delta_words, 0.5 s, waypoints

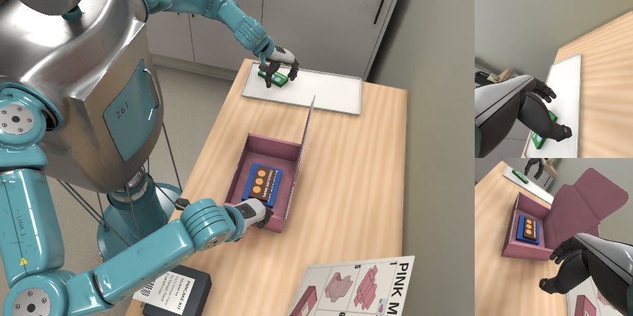R 20 729 327, 1 100 1, 78 -2 63, 45, tips 15 17 124, 21 76 125, 4 77 125. L 136 752 849, 1 100 2, -90 2 -44, 68, tips 15 -5 124, 21 -88 125, 4 -88 125. Base. Camera 848, 0 81 58, 100 0 0

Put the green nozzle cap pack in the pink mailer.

R right 0t500500500i500500500m500500500 L left 9 down 24 away 111 ccw 21 open 1t500500500i500500500m500500500
